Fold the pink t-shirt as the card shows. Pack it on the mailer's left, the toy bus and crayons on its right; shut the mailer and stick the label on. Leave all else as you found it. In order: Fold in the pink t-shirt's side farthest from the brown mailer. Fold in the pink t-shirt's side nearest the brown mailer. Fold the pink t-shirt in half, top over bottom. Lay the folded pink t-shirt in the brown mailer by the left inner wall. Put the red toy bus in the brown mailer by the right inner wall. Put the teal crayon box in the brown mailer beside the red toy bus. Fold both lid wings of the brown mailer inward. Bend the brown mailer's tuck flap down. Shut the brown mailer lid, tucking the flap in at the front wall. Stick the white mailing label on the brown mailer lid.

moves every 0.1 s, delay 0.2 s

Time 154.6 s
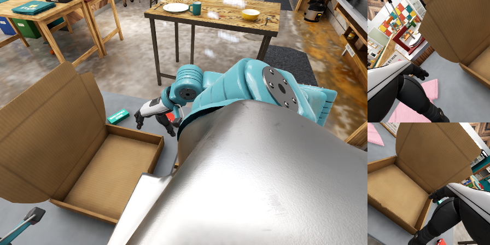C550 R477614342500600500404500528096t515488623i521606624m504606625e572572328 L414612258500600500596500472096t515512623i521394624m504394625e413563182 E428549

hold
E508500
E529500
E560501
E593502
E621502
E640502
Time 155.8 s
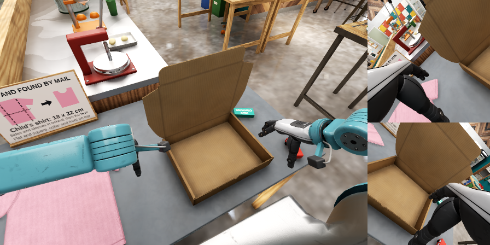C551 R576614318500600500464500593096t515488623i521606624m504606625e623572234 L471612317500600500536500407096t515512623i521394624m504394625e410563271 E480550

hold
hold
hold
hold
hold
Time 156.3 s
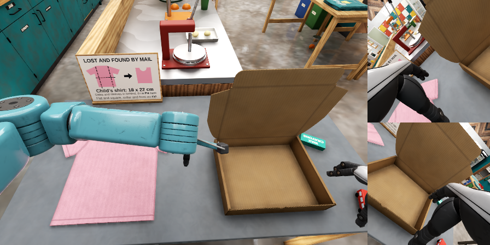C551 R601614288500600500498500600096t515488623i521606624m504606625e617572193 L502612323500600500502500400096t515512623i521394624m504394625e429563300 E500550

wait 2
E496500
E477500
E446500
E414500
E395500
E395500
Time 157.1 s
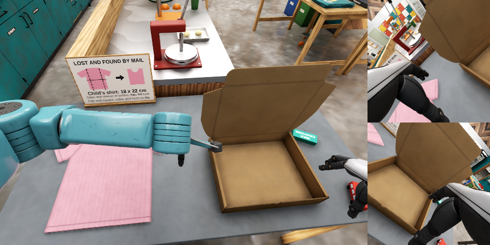C551 R596614296500600500489500599096t515488623i521606624m504606625e620572203 L494612322500600500511500401096t515512623i521394624m504394625e423563293 E495550

E415500
E448500
hold
hold
hold
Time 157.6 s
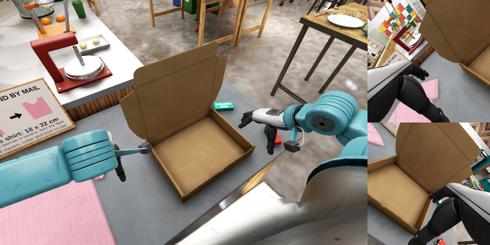C551 R554614333500600500444500583096t515488623i521606624m504606625e618572262 L451612308500600500556500417096t515512623i521394624m504394625e403563249 E467550

hold
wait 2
E503500
E519500
E548500
E582500
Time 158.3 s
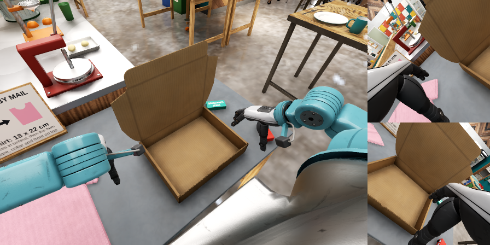C551 R551614334500600500442500581096t515488623i521606624m504606625e618572265 L450612307500600500558500419096t515512623i521394624m504394625e402563246 E465550

E612500
E631500
E636500
E628500
E606500
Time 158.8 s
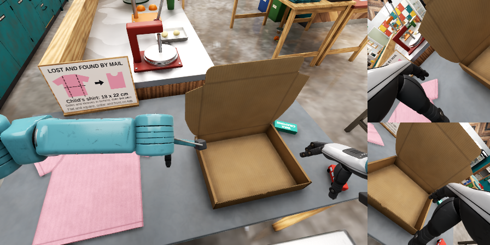C551 R596614296500600500489500599096t515488623i521606624m504606625e620572203 L494612322500600500511500401096t515512623i521394624m504394625e424563293 E495550

E572500
hold
hold
hold
hold
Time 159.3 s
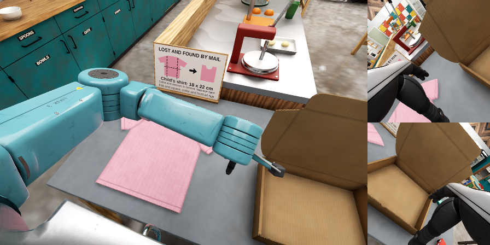C551 R616614247500600500535500594096t515488623i521606624m504606625e596572154 L536612316500600500465500406096t515512623i521394624m504394625e460563322 E521550

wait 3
B499503500
B498511500
B496523500
B494535500
B492545500
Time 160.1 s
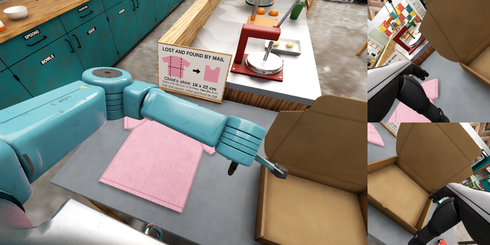C551 R616614246500600500536500593096t515488623i521606624m504606625e594572153 L537612316500600500464500407096t515512623i521394624m504394625e460563322 E522550

B490553499
B489558499
B489561500
B489562500
B489560500
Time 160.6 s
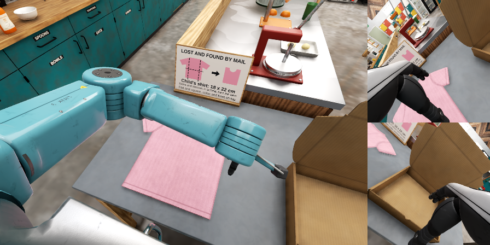C551 R616614246500600500536500593096t515488623i521606624m504606625e595572153 L537612316500600500464500407096t515512623i521394624m504394625e461563322 E522550

B490555500
B491549500
B493541499
B495530499
B497519500
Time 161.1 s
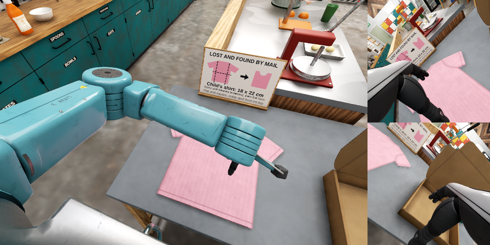C551 R616614246500600500536500593096t515488623i521606624m504606625e595572153 L537612316500600500464500407096t515512623i521394624m504394625e461563322 E522550

hold
hold
hold
hold
hold
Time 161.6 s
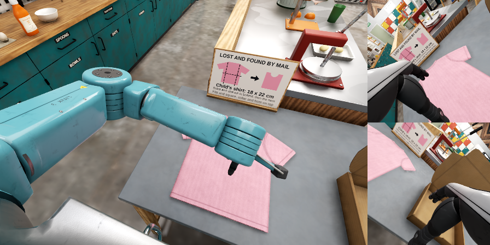C551 R616614246500600500536500593096t515488623i521606624m504606625e595572153 L537612316500600500464500407096t515512623i521394624m504394625e461563322 E522550

hold
hold
hold
L498500502
L495500504
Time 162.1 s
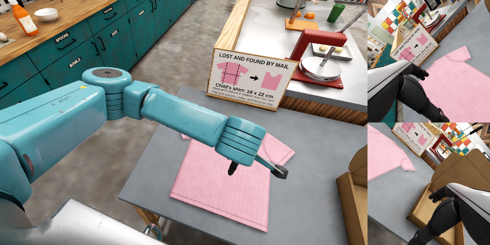C551 R616614246500600500536500593096t515488623i521606624m504606625e595572153 L537612316500600500464500407096t515512623i521394624m504394625e461563322 E522550

L491499507
L487498510
L482498515
L479498519
L475498522
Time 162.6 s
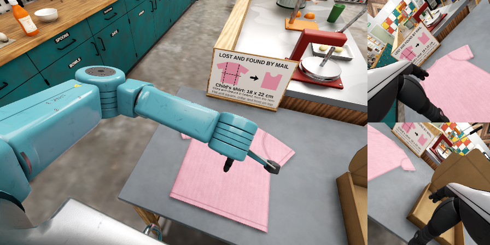C551 R616614246500600500536500593096t515488623i521606624m504606625e595572153 L534611319500600500464500407096t515512623i521394624m504394625e456562323 E522550

L471498524e464490504
L468498526
L466497528
L465497530
L464497531
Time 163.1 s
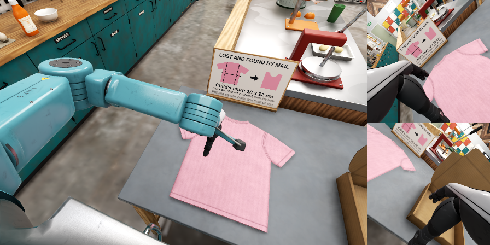C551 R616614246500600500536500593096t515488623i521606624m504606625e595572153 L519610330500600500464500407096t515512623i521394624m504394625e439559325 E522550

L463496531e460487492
L463496530e464485491
L464497530
L465497529
L467497527
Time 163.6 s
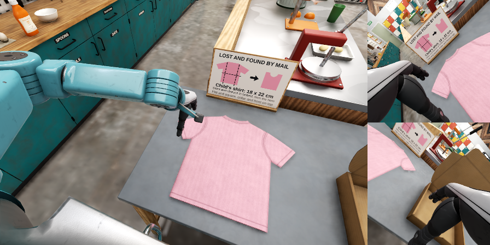C551 R616614246500600500536500593096t515488623i521606624m504606625e595572153 L500608346500600500464500407096t515512623i521394624m504394625e418553321 E522550

L470498525
L474498523
L477498520
L481498517
L484499513
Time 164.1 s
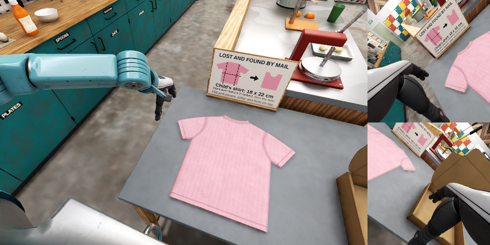C551 R616614246500600500536500593096t515488623i521606624m504606625e595572153 L483607360500600500464500407096t515512623i521394624m504394625e405549314 E522550

L489499509
L494499505
L497500502
hold
L500500500
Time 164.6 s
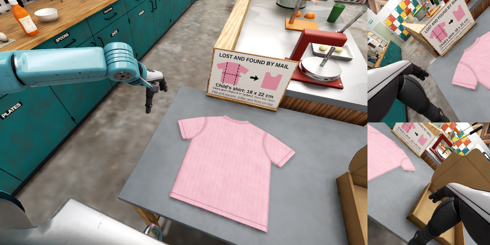C551 R616614246500600500536500593096t515488623i521606624m504606625e595572153 L476606366500600500464500407096t515512623i521394624m504394625e401548312 E522550

hold
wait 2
E492501
E469503
E441505
E422507
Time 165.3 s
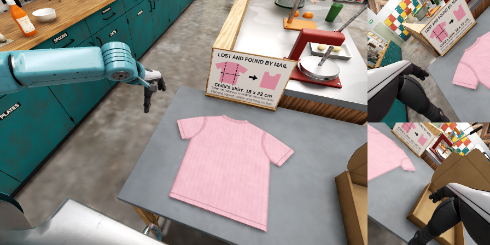C551 R616614248500600500534500594096t515488623i521606624m504606625e596572154 L473606365500600500466500406096t515512623i521394624m504394625e399548310 E521550

E425507
E448505
hold
hold
hold
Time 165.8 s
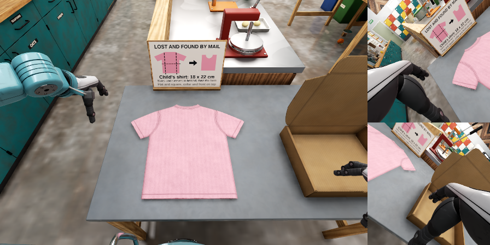C553 R603613286500600500500500600096t515488623i521606624m504606625e616571191 L429606348500600500500500400096t515512623i521394624m504394625e378547271 E501552

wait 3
B500500499
B501500490
B503500473
B505499457
B505499450
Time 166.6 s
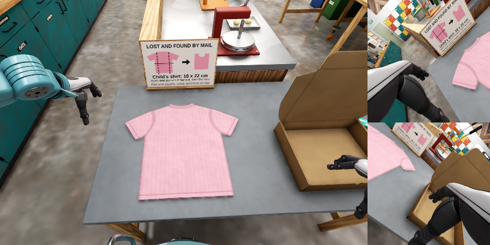C553 R602613288500600500498500600096t515488623i521606624m504606625e617571193 L427605347500600500502500400096t515512623i521394624m504394625e378547269 E500552

B505500455
B503500468
hold
hold
B500500500
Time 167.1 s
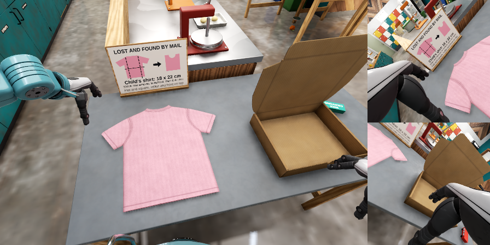C553 R602613288500600500498500600096t515488623i521606624m504606625e617571193 L427605347500600500502500400096t515512623i521394624m504394625e377547269 E500552

R500502500 L500503500e500507499
R500509501e496514500 L500510501e501520499
R500517500e493524500 L500517500e501532499
R500523500e492529500 L500524500e501539499
R500528500e492529500 L500528500e501541499
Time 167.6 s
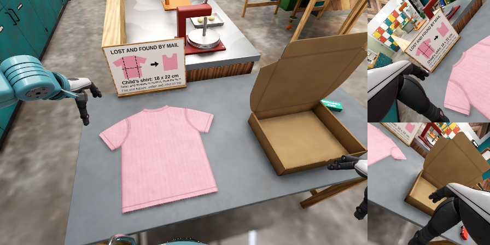C553 R602614288500600500498500600096t515488623i521606624m504606625e616572193 L427606346500600500502500400096t515512623i521394624m504394625e377550268 E500552

R500528501e490531501 L500528500499500500500e501539499
R501526501499500500500e492529502 L500525500e501535500
R501523501e496523503 L500521500500500500500e500530500
R500523501498500500500e499520503 L501520500e500529500
R499523501e500518503 L500519500e500529500
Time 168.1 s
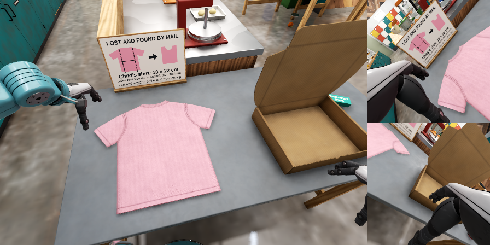C553 R602615285500600500498500600096t515488623i521606624m504606625e612576190 L427608343500600499502499400096t515512623i521394624m504394625e378558264 E500552

R500522501498500500500e501517503 L500517500e501531500
R500516500e501516503 L500512500e501529500
R500507500 Le501520500
hold
L500499500501500500500
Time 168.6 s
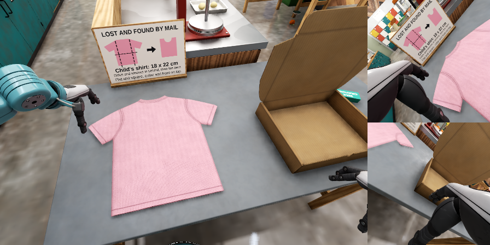C553 R602616282500600497498503600096t515488623i521606624m504606625e612575188 L427606339500600499502499400096t515512623i521394624m504394625e378563261 E500552

hold
hold
R502498507500499500500t500502501i500498501m500497500 L499502501t500498501i500502501m500503500
R505495513501498500500t500508501i500492501m500492500 L498502501500499500500t500492501i500508501m500508500
R506493519501497500500t500511501i500489501m500488500 L498502502t500489501i500511501m500512500
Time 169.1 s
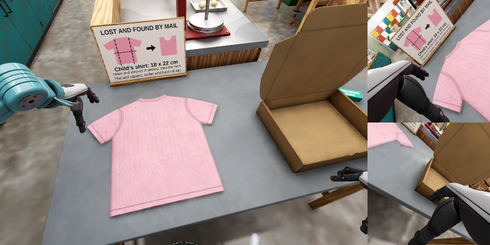C553 R602615281500600497498503600096t515488623i521606624m504606625e612574188 L427605339500600500502500400096t515512623i521394624m504394625e378563260 E500552

R506491523501497500500t500512500i500487500m500488500 L498502502500499500500t500488500i500513500m500512500
R505490526501497500500t500512500i500489500m500488500 L498503502500499500500t500488500i500511500m500512500
R502489529501496501500t500512500i500489500m500488500 L497504503500498500500t500488500i500511500m500512500
R498489532502496501500t500514500i500488500m500488500 L497504503t500486500i500512500m500512500
R494489535502496500500t500513500i500489500m500488500 L496504504500498500500t500487500i500511500m500512500
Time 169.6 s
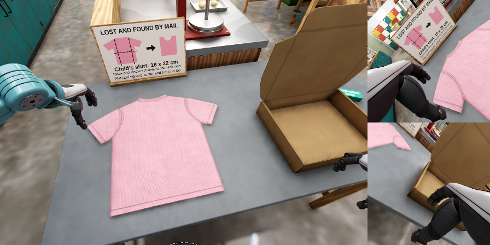C553 R605611292500600498493502600073t515503624i521590625m504591625e620574198 L426606340500600500503500400073t515497624i521410625m504409625e379564260 E500552

R486488536501496500500t500511500i500489500m500489500 L496505504t500489500i500511500m500511500
R479488536500496500500t500508499i500494499m500497499e523475547 L496505503500498500500t500492499i500506499m500503499
R474489533500497500500t500498500i500498500m500499500 L497504503t500502500i500502500m500501500
R471490530501498500500t500501500i500499500m500498500 L497504503500498500500t500499500i500501500m500502500
R472492525501498500500t501511498i500491499m500494499 L497504502t501489498i500509499m500506499
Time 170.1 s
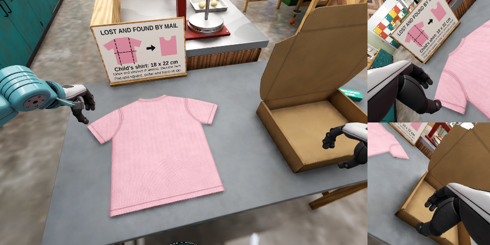C553 R599605310500600499486501599039t515520624i521573625m504575625e631566220 L424608342500600500507500400039t515480624i521426625m504425625e379565260 E500552

R478495519t500501500i500499500m500498500e502487532 L497503502500499500500t500499500i500501500m500502500
R480497515500499501500t500508499i500495499m500497500e492524523 L498503502500499500500t500492499i500505499m500503500
R476497515500497501500t499496501i500504501m500501501e485539525 L499503502500498500500t499504501i500496501m500499501
R471498516500496500500 L498504503
R465498517501496500500 L496504503500498500500
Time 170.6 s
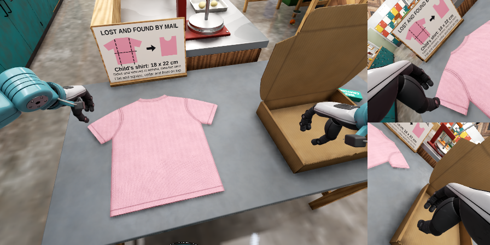C553 R586601322500600499483501599031t515524624i521569625m504572625e634558240 L422610343500600500509500400031t516476624i521430625m504428625e380565261 E500552

R461499515501496500500 L496505502500498500500
R459500514500495500500 L497505502500498500500t500501500
R457500512500495500500 L498505503500498500500
R455500510500495500500 L498505503500498500500
R454500508500495501500 L498505502500498500500
